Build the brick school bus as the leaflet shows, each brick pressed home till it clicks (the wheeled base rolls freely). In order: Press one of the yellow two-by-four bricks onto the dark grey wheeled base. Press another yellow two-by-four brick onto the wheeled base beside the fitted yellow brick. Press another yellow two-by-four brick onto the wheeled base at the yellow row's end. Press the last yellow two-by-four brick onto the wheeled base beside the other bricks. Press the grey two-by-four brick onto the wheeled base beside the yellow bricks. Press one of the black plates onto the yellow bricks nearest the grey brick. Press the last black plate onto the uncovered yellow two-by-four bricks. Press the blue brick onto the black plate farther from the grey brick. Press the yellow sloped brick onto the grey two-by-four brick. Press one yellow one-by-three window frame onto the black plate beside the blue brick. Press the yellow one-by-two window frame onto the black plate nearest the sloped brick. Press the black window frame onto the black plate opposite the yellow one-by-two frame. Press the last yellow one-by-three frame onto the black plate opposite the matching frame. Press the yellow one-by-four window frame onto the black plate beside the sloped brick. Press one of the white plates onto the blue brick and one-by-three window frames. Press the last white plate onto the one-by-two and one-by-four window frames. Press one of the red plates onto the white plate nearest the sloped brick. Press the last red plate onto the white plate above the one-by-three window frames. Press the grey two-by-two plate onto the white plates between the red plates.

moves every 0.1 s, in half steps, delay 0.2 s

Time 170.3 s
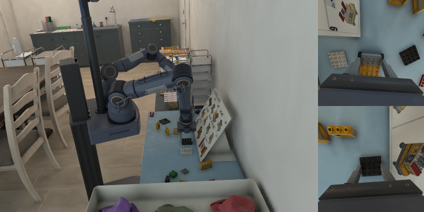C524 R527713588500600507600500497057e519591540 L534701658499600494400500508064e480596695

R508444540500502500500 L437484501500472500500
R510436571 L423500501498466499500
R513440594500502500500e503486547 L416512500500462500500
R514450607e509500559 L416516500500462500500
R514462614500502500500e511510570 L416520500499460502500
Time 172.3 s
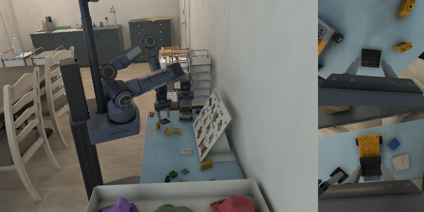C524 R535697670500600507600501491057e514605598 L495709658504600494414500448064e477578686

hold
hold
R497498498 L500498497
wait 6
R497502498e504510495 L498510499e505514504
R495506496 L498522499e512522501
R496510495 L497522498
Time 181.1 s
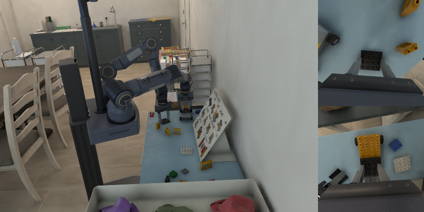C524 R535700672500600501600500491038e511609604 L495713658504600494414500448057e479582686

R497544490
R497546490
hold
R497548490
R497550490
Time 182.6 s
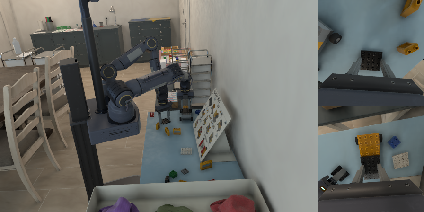C524 R535696669500600500600500490038e513605600 L495713658504600494414500448057e479582686

R485494385500506500500e524452406 L500484500
R485498385500508500500e517460409 L505466504500502500500
R485500385500508500500 L524450518500512500500
R485500385499508502500 L547440534500522500500
R484502387499508502500 L565442550500530500500
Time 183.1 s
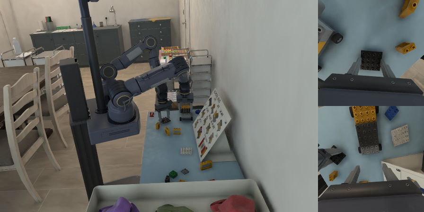C524 R532692643501600500599500485067e518591579 L496710659504600494414500449057e477579688

R485502385499508502500 L578448557500536500500
R484504387500506500500e492472420 L581458559500540500500
R486504386500506500500e487476419 L585464560500540500500
R485504385500508500500e483476421 L587472561501540498500
R486504386500508500500e478476425 L588482559501538498500
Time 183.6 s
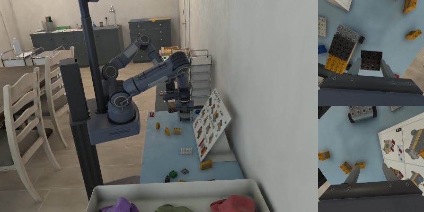C524 R528693614500600500598500478067e517581558 L512697671501600493404500473057e467581704

R485504388500508500500e476478428 L580494553501534498500
R486506383499508502500e471480427 L572506547500530500500
R484504387499506502500e469482430 L548518530501520498500
R485504388500506500500e465484432 L524526515501512498500
R484504387500508500500e462484433 L508518506
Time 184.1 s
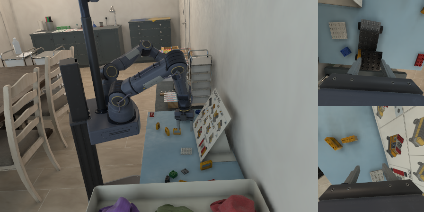C524 R525694585500600500596500471067e511574538 L533693685499600493400499504057e470593707

R485506385498508499500e460488436
R485506385498508499500
R485506388500508500500
R485504385500508500500
R484506387500506500500
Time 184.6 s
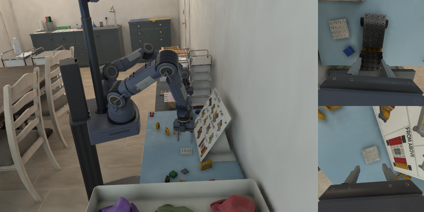C524 R521695556500600500594500466067e501570521 L537697687499600493400500509057e472598707

R484506387500506500500
R485508388500508500500
R486508386498508499500
R486508391498508499500e453516449
R485510388499508502500 L497500500
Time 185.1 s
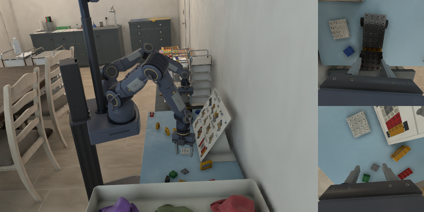C524 R518697527500600501591500459067e488569506 L537697687499600493400500509057e472598707

R485514392499508502500
R487522402500506500500
R487526419
R492530450498502499500
R496528472498502499500
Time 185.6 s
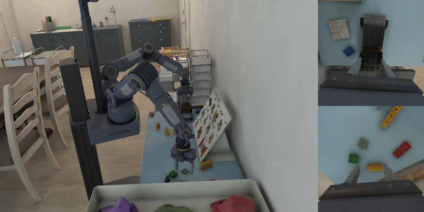C524 R515701499500600500588500453067e477574494 L537697687499600493400500509057e472598707

R499516492
hold
hold
hold
hold
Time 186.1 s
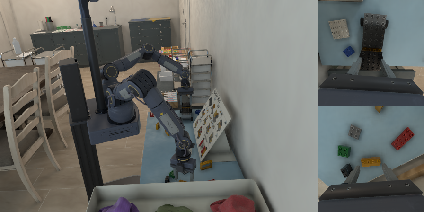C524 R514707492500600500588500452067e475579490 L537697687499600493400500509057e472598707

hold
R498498503 L496498502
hold
R498498503
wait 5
L496500495
L497500490
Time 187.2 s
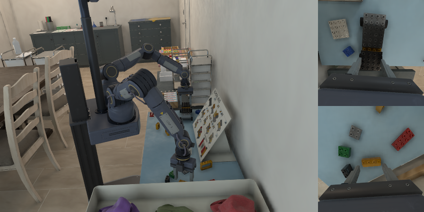C524 R514706492500600500588500452067e476579490 L537697687499600493400500509057e472598707

L497504490
L498510496
L497512500
L499508502
L497504500
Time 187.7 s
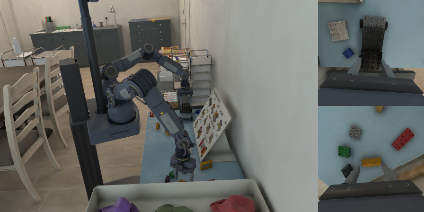C524 R514706492500600500588500452067e476579490 L536698686499600493400500509057e472598706

L498502499
L498502499
L500502500
L497502500
L494502501498502499500
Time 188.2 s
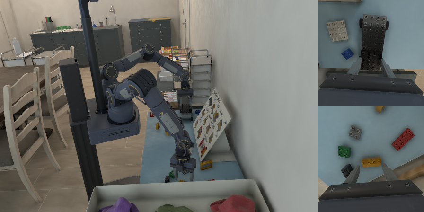C524 R514706492500600500588500452067e476579490 L536700685499600493400500509057e473599706

L494506501
L496510502
L497514500
L497520500
L497524500
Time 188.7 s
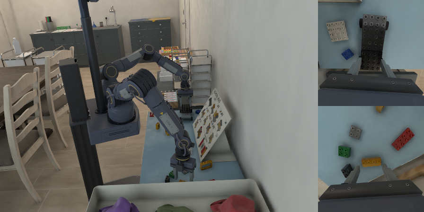C524 R514706492500600500588500452067e476579490 L536700685499600493400500510057e473599706

L497528500
L497530500
L497532500500500500500
L497534500
L497536500
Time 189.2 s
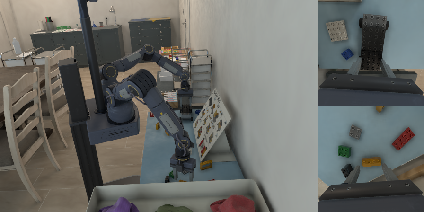C524 R513706492500600500588500452067e476579490 L536700685499600493400500510057e473600706

L497536500
L497536500
L496538499
L497540500
hold
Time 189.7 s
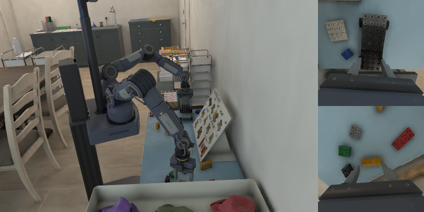C524 R513706492500600500588500452067e476579490 L536700685499600494400500510057e473600706

hold
hold
L496520499
L496504499500500500510
L496500499500500500506
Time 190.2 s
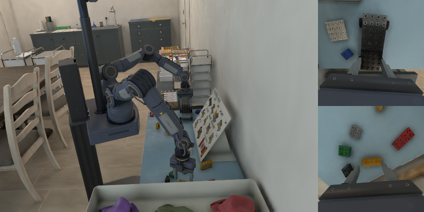C524 R513706492500600500588500452067e476579490 L536700686499600494400500510057e473600706

hold
hold
L497500500
hold
L497498500
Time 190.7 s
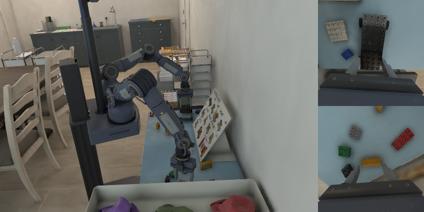C524 R514706492500600500588500452067e476579490 L536700685499600494400500510063e473599706

L497488500
L499480502
L500482503506500499500
L498492503513500499500
L498498503511500498500
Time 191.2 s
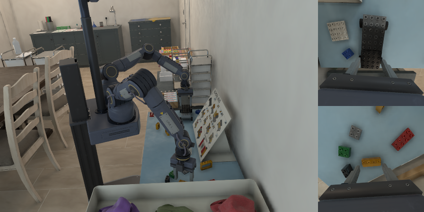C524 R514706492500600500588500452067e476579490 L536698686499600494400500510063e472598706

hold
hold
L497500500500500500475
L497500500
hold
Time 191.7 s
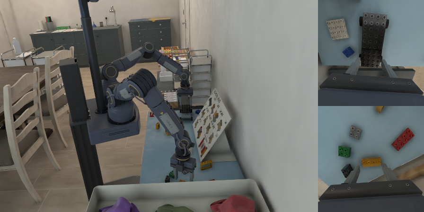C524 R514706492500600500588500452067e476579490 L536697686500600500400500510063e473595704

hold
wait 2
L499500502
L499506502
L497512500
L497514500
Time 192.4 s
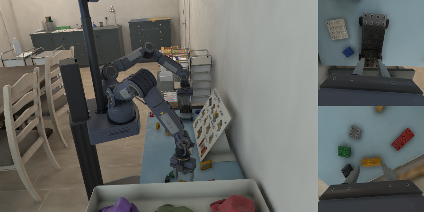C524 R514706492500600500588500452067e476579490 L536698686500600500400500510038e474595704

L497512500
L499514502
L497518500
L497522500
L497528500
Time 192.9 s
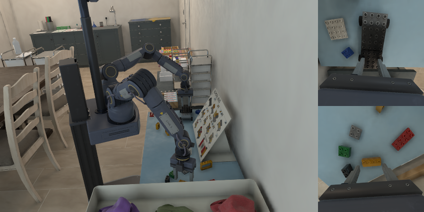C524 R514706492500600500588500452067e476579490 L536699686500600500400500510038e474597704

L496530502
L496534502
L498534503
L497536500
L497538500
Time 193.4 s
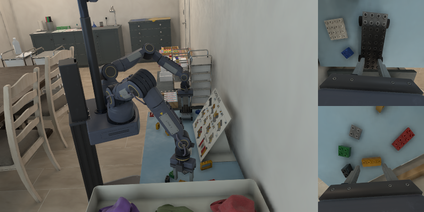C524 R513706492500600500588500452067e476579490 L536700686500600500400500510038e474597704

hold
L497540500
L497542500
L497544500
L498546503
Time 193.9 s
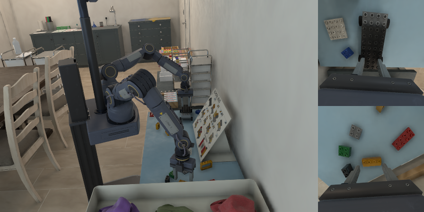C524 R513706492500600500588500452067e476579490 L536700686500600500400500510038e474597703

hold
hold
L497546500
hold
hold
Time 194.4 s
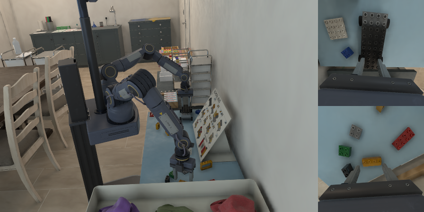C524 R513706492500600500588500452067e476579490 L536700686500600500400500510038e474598703

L497546500
L497544500
L497532500
L497514500e499508504
L500488500500496500500e494494505
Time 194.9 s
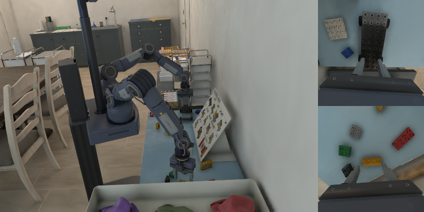C524 R513706492500600500588500452067e476579490 L536700686500600500400500510038e475598703

L506462499500492500497
L520456497500482500500
L528472496500472500500
L537494497500466500500
L540504497501462498500
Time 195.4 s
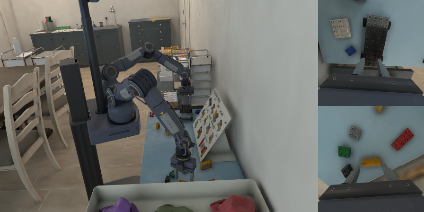C524 R514706492500600500588500452067e476579490 L538695686500600500400500506037e474595703

L540512497501462498500
L541514495500462500500
L540516497500462500500
L540520497498462499500
L540528497500464497500
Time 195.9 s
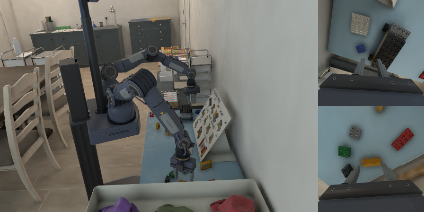C524 R514706492500600500588500452067e476579490 L549695685500600500404500472035e480600696

L537538497501466498500
L525540496500476500500
L513538499500486500500
L503522502
L499508502
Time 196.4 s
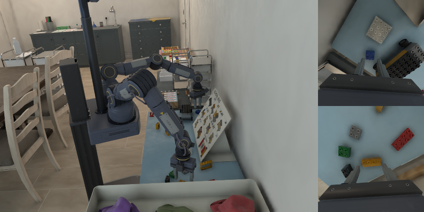C524 R514706492500600500588500452067e476579490 L558703683500600500417500444035e486613686

hold
hold
L497510500
L497520500
L497522500
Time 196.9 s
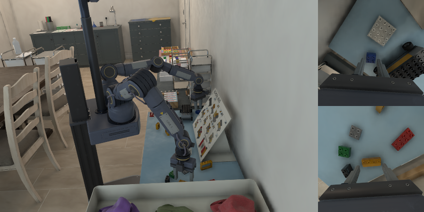C524 R514706492500600500588500452067e476579490 L559706683500600500418500443035e487616685

L498512503
hold
hold
L497500500500500500479
hold
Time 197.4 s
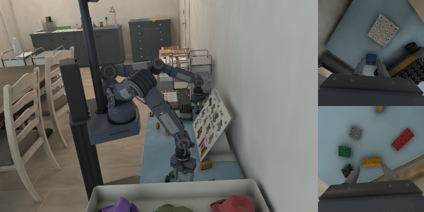C524 R514706492500600500588500452067e476579490 L559710684500600500418500443035e487620684

hold
hold
L497498500
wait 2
L497480500
L494462501500504500500
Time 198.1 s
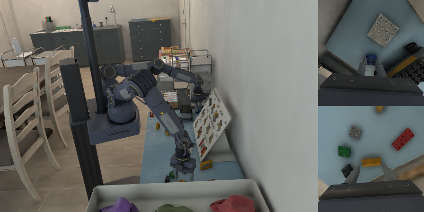C524 R514706492500600500588500452067e476579490 L559710684500600500418500443025e487620684

L486440499500516500500
L474432498500528500500
L467432498498536499500
L462446497498538499500e475444538
L458458497500538500500
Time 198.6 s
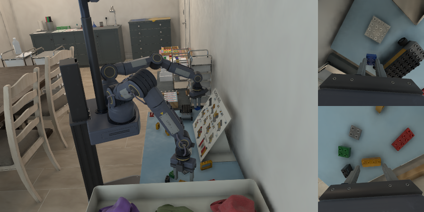C524 R514706492500600500588500452067e476579490 L557700683500600501413500452025e485609688

L454464499500540500500
L450472498499540502500
L446482500499538502500
L444492499500538500500
L448504499500536500500
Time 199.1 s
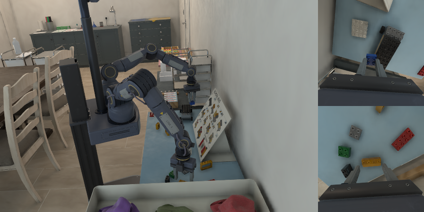C524 R514706492500600500588500452067e476579490 L546689682500600500401500484025e478595697

L464518498500524500500
L480526500499512502500
L492520501500504500500
hold
hold
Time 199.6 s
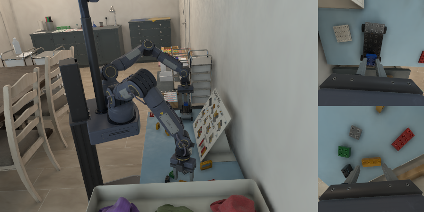C524 R514706492500600500588500452067e476579490 L536691682500600500400500508025e473591702

L497498500500500500500
hold
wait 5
R502510504 L499504502
R507518508 L499508502
R506520509 L499510502
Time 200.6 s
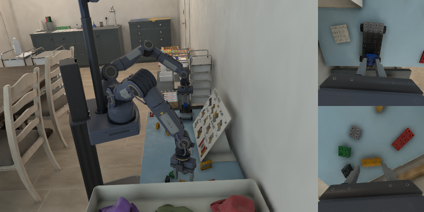C524 R514706492500600500588500452067e476579490 L536693682500600500400500510025e473591702

R500512503500500500479 L499506502
R497504500 L499504502
L499504502
R499498502
L494502501
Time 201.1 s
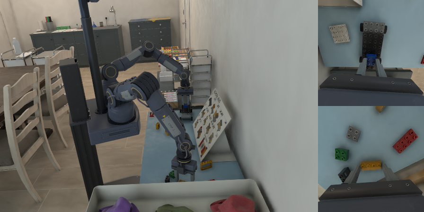C524 R515710493500600500588500452067e478582490 L536695682500600500400500510025e474593702

L494504501
L496510502
L498514503
L496516502
L497516500
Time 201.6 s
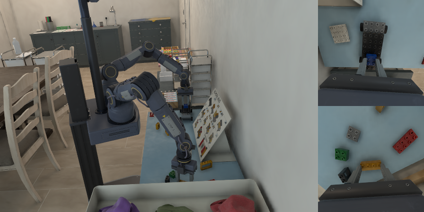C524 R515710493500600500588500452056e478582490 L536695682500600500400500510025e474593702

L497520500
hold
hold
hold
L496510502
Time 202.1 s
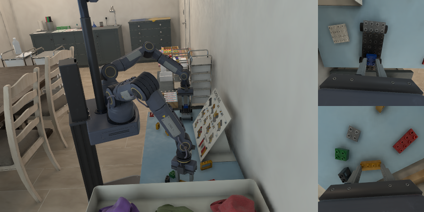C524 R515710493500600500588500452056e479582490 L536696682500600500400500510025e474594702

L496502502500500500510
L497500500500500500507
hold
hold
L494500501
hold
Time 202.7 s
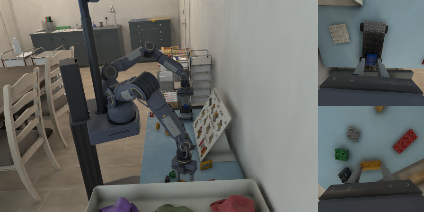C524 R515710493500600500588500452056e478582490 L536696682500600500400500510034e474593702

hold
hold
hold
R499482504 L497480500
R499466514 L491462499500500500493e487480508
R503454544500498500500 L469456492500496500500
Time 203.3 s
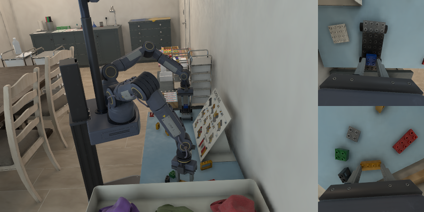C524 R515710493500600500588500452056e478582490 L536696682500600500400500510032e474593702

R506456576500494500500 L441464486500494500500
R510464601500492500500e531464542 L412478478500490500500
R510474609500492500500e537474544 L394492472497488500500
R511478617500492500500 L383502467497486500500
R511482617500492500500 L384508470500486500500
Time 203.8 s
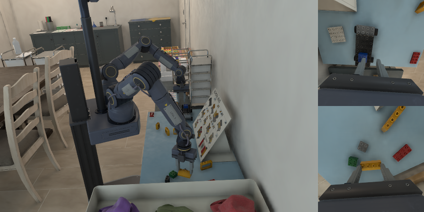C524 R516701506500600500589500455056e481573497 L526688679500600501400500506032e468583704

R511484614500492500500 L392508471500488500500
R511486617502492501500 L400508471499488502500
R510486616502492501500 L422506478499492502500
R511486617500492500500e546502553 L443504486499494502500
R511486614500492500500 L470502493e497496500
